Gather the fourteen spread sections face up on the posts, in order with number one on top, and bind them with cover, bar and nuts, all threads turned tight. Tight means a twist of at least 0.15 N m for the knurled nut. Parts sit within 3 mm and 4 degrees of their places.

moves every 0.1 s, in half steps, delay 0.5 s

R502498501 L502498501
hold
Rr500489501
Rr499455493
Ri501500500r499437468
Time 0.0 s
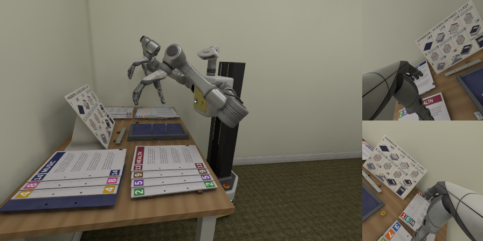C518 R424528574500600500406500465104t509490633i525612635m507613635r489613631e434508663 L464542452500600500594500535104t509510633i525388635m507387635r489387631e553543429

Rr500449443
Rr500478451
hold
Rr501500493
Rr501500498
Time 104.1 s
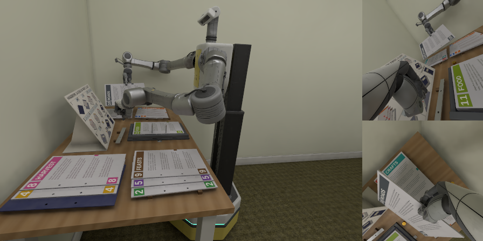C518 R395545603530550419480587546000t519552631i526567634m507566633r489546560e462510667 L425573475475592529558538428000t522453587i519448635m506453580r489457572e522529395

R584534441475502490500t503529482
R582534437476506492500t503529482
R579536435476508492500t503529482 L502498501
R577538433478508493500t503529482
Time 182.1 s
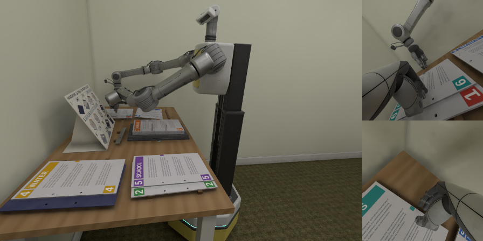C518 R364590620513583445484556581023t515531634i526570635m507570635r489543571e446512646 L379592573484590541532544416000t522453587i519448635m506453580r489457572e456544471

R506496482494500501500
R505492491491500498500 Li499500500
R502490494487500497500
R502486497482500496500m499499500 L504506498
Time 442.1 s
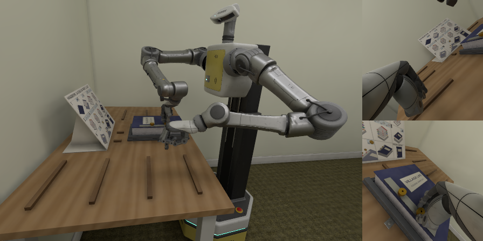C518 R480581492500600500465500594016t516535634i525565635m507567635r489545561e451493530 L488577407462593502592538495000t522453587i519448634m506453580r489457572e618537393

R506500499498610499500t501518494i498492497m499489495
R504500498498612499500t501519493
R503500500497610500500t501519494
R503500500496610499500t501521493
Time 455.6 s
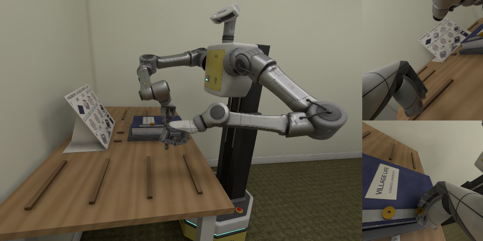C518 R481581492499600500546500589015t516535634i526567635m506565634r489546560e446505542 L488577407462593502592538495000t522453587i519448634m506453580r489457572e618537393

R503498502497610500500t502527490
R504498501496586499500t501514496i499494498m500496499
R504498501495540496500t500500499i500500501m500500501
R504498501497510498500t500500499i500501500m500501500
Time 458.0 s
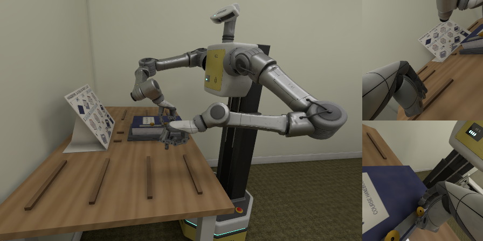C518 R481581492501600499575500566033t515526634i526575635m507575635r489543571e444508550 L488577407462593502592538495000t522453587i519448634m506453580r489457572e618537393

R499498504503388502500
R500498503502388501500
R500496503500388503500
R500496503499390502500
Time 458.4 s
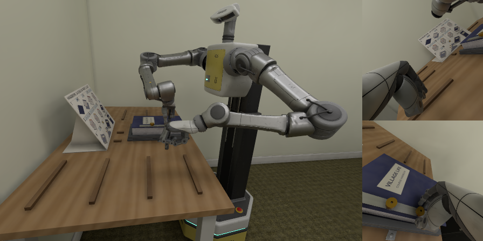C518 R481581492501600499501501600033t515526634i526575635m507575635r489543571e449499535 L489577407462593502592538495000t522453587i519448634m506453580r489457572e618537393

R500498500500390500500i500499500
R499498502500392500500
R499498502499390502500
R500496503499416502500
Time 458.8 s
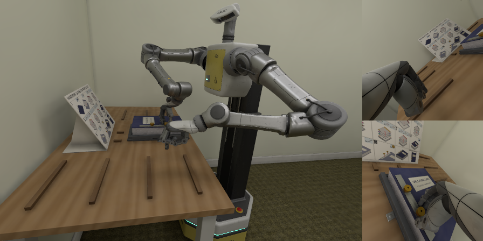C518 R480582493501600500434501575033t515526634i526575635m507575635r489543571e452488528 L489577407462593502592538495000t522453587i519448634m506453580r489457572e618537393

R502496504500460500500
hold
hold
hold
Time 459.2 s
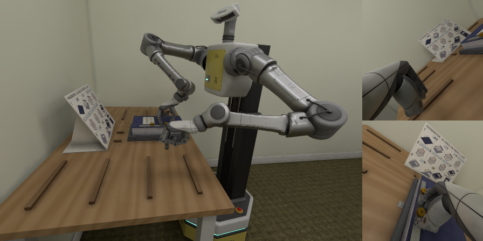C518 R480581492501600500400501491033t515526634i526575635m507575635r489543571e452475530 L489577407462593502592538495000t522453587i519448634m506453580r489457572e618537393

hold
R502500504
Rt500502500i500499500m500498500
R503498502t501506500i500495500m500495500
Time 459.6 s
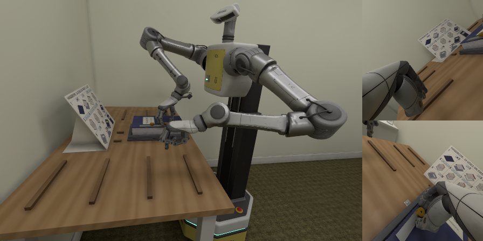C518 R480581492500600501412501453033t515526634i526575635m507575635r489543571e451469533 L488577407462593502592538495000t522453587i519448634m506453580r489457572e618537393

Ri500492500m500495500
Rt501505500i500495500m500495500
Rt501504500i500495500m500495500
Rt500501500i500499500m500499500
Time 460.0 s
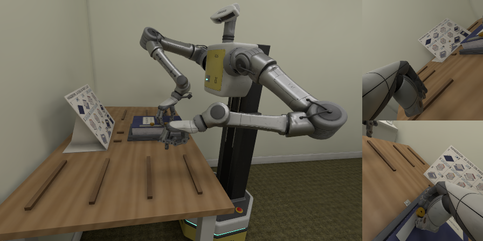C518 R480581493500600500411500454033t515526634i526575635m507575635r489543571e451469533 L488577407462593502592538495000t522453587i519448634m506453580r489457572e618537393

Rt501515495i498492498m500494497r500500499
Rt503529488i497486495m499488494r500500497
R500498503500508500500t503532486i497485494m499486493e505502494
R499498502500546500500t503530488i498484494m499486494r500500497e508524481
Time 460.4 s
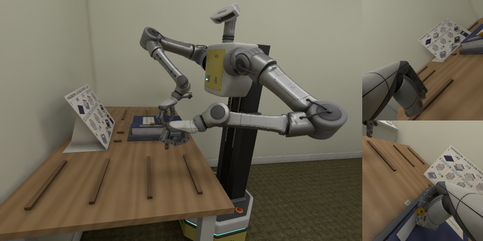C518 R480581493500600500411500454020t515532634i526568635m507569635r489543571e451469533 L489577407462593502592538495000t522453587i519448634m506453580r489457572e618537393

R499498502499588502500t503528488r500500497
R499498502499606502500t502528489i498486495m500488495r500500497
R500498503500610500500t502525490i497488496m500490496r500500497
R500500503500612500500t502523492i497490497m500491497r500501497
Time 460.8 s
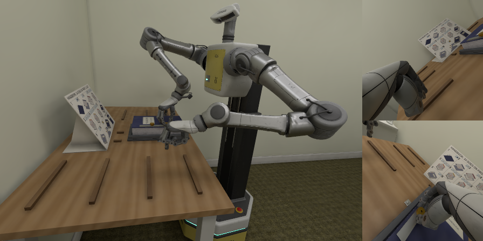C518 R480581493500600500411501454016t516535634i525567635m507567634r489544570e451469533 L489577407462593502592538495000t522453587i519448634m506453580r489457572e618537393

R502500504500612500500t501520493i497491497m500492497r500501497
R502500504500612500500t501518494i498491497m500493497
R502500504501612498500t500516495i498492497m500494497r500501498e493552515
R505500504501610498500t500515495e493528515
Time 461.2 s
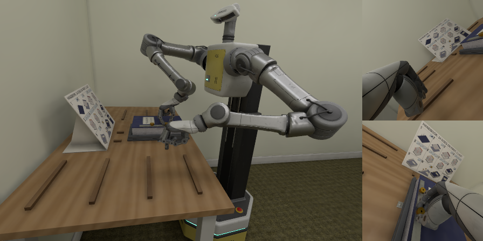C518 R480581492500600499401500516014t516535634i527565635m506566634r489544565e452478529 L489577407462593502592538495000t522453587i519448634m506453580r489457572e618537393

R505500504500610500500t500515496r500501499e488520526
R505500504500610500500t501517494i498491497r500501499
R503498502498610499500t501520493i498490496m500493497
R504500501498610499500t501521493i498489497
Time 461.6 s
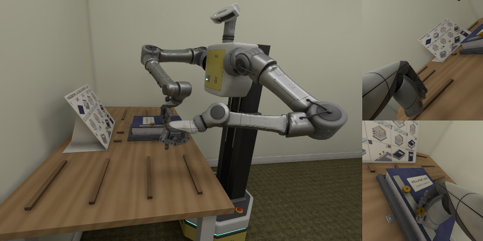C518 R480581492500600499438500579015t516535634i526566635m507566635r489545562e451491529 L488577407462593502592538495000t522453587i519448634m506453580r489457572e618537393

R504500501498610499500t501522492i497489496m500492497
R503498502498610499500t501523492i497488496
R502500504498604499500t501517495i498491497m499494498
R502500504498564499500t500506498i500497499m500499499
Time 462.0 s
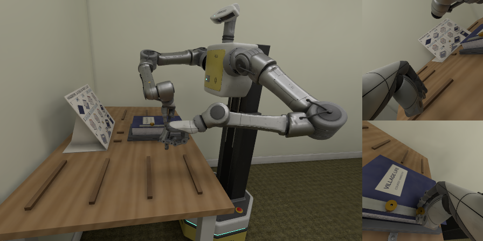C518 R480581492499600500526500596016t516534634i526566635m507566634r489546560e448497535 L488577407462593502592538495000t522453587i519448634m506453580r489457572e618537393

R502498504498524499500t500501500i500501500m500502500
R502498504498504499500t500500499i500501500
Ri500501500m500502500
Rt500501499i500501500m500502500
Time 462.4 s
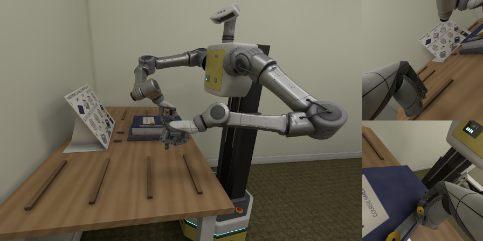C518 R480581492499600501589501546015t516534634i526566635m507565634r489546560e443505552 L489577407462593502592538495000t522453587i519448634m506453580r489457572e618537393

Rt500499500i500503500m500504500
Rt499495500i500507500m500507501r500499503
Rt499494500i499506500m500506501r500498506
Rt499496500m500504501r500498508
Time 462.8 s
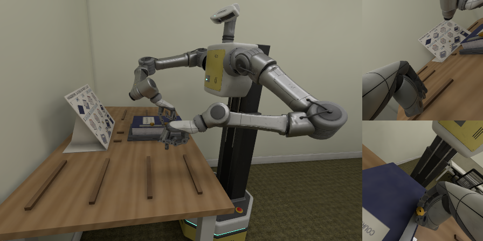C518 R481581492500600501596500528020t515531634i527568635m507566634r489546560e442507559 L489577407462593502592538495000t522453587i519448634m506453580r489457572e618537393

R500500503500492500500t500499500r500499506
R502500504500454500500m500501500r500499505
R503498502500412500500m500501500
R503498500499392502500
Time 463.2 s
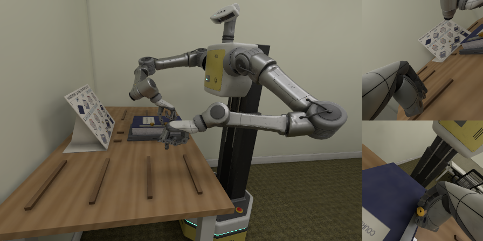C518 R481581492500600500596500528028t515528634i527573635m507572634r489545562e442507560 L488576407462593502592538495000t522453587i519448634m506453580r489457572e618537393

R502498501499390502500
R502498504502390501500
R501498506502388501500
R502498504500388503500
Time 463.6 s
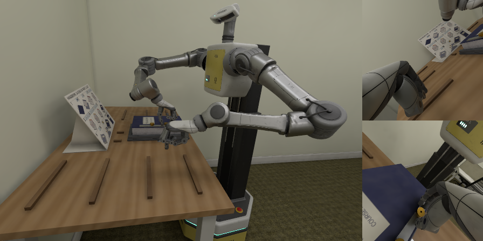C518 R481581492500600500587500550033t515526634i526575635m507575635r489543570e442507556 L488576407462593502592538495000t522453587i519448634m506453580r489457572e618537393

R500498503500390503500
R500498503500390503500
R500496503500388503500
R500496503500390503500
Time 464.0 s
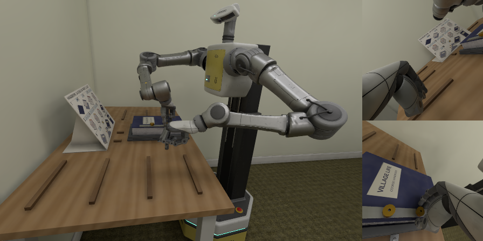C518 R481581492501600499522501598033t515526634i526575635m507575635r489543571e447500539 L489577407462593502592538495000t522453587i519448634m506453580r489457572e618537393

R502496501502390501500e511436486
R500498503500390500500
R500498503499390502500
R500498503499390502500
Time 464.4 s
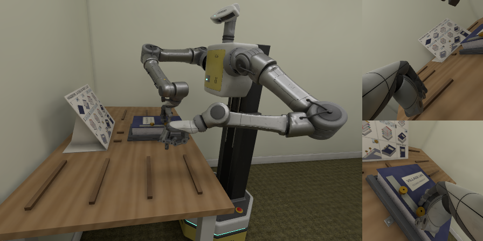C518 R480582493501600499451501587033t515526634i526575635m507575635r489543571e451490529 L489577407462593502592538495000t522453587i519448634m506453580r489457572e618537393

R502498501500400500500
R502496501500438500500
R500496503498478499500
R500498503
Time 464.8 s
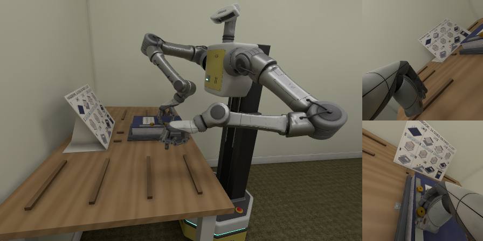C518 R480581493501600500401501511033t515526634i526575635m507575635r489543571e453477526 L489577407462593502592538495000t522453587i519448634m506453580r489457572e618537393

hold
hold
Rt500501500i500499500m500499500
Rt501504500i500495500m500495500
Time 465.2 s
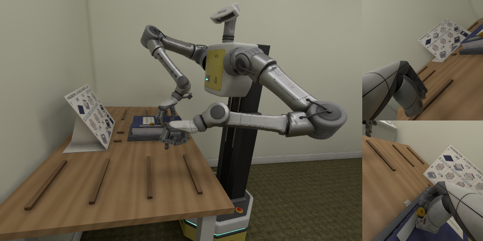C518 R480581493500600501411500454033t515526634i526575635m507575635r489543571e453467530 L488576407462593502592538495000t522453587i519448634m506453580r489457572e618537393

Rt501508500i500492500m500492500
Rt502510500i500495500
Rt500503500i500495500m500495500
Rt500502499i500498499m500499499
Rt501517494i498491497m499492496r500501498
Rt504533486i497485494m499486493r500500497
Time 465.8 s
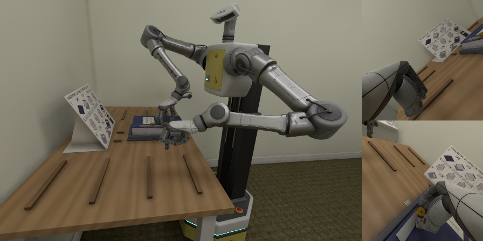C518 R480581493501600500412501453030t515527634i526573635m507574635r489543571e453467531 L488577407462593502592538495000t522453587i519448634m506453580r489457572e618537393

R502498501500508500500t505540481i497481493m499483492r500500497
R502498501500544500500t505539482r500500497
R500498500500582500500t504539482i497480493m499483492r500500497e508546473
R500500500502600501500t504538482i496482493r500500497
R501500506502598501500t504535483i497486494r500501497
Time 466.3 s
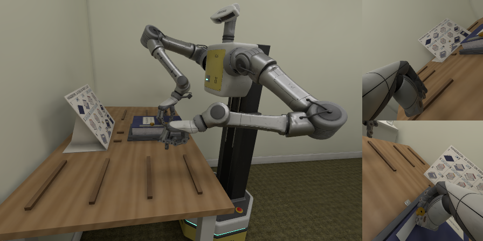C518 R480581493501600500411501454019t515532634i526567635m507567635r489543571e452467531 L489577407462593502592538495000t522453587i519448634m506453580r489457572e618537393

R502498507500562500500t503532486i497489495m500484493r500501497
Rt502529488m501485493r500501497
Rt502527489i497489496m501486494
R501498506t502526490m501487494r500501498
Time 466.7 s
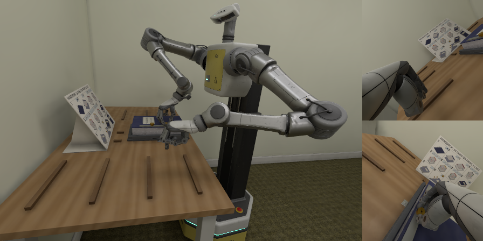C518 R480581492501600500401501483014t516535633i526563634m506566634r489544566e453472528 L489576407462593502592538495000t522453587i519448634m506453580r489457572e618537393

Rt501525490i498489496
Rt501524491r500502499
Rt501524491i497490496m499488495
Rt501524491
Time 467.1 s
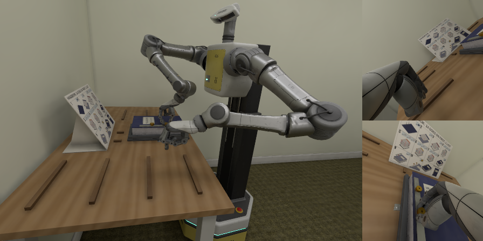C518 R480581492501600500405501530014t516535633i526564635m505566634r489545562e453479526 L488577407462593502592538495000t522453587i519448634m506453580r489457572e618537393

R502498504500506500500t501524491
R502500504500544500500t501525490m500487494
R502500504500582500500t501526490i498489496
R502500504500600500500t501527490i498488496m500486494
R502500504500596500500t501528489
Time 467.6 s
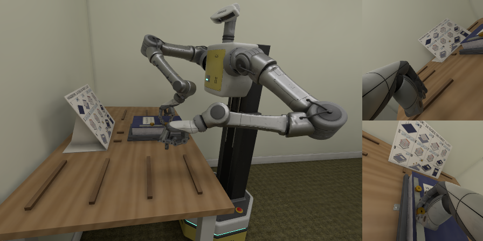C518 R480581492500600500405501530014t516535633i526564635m507566635r489547560e453479526 L488577407462593502592538495000t522453587i519448634m506453580r489457572e618537393

R504498505500560500500t501527489m499486493
R504498505500522500500t501527489
Rt501526490m499487494
Rt501525490i496489496
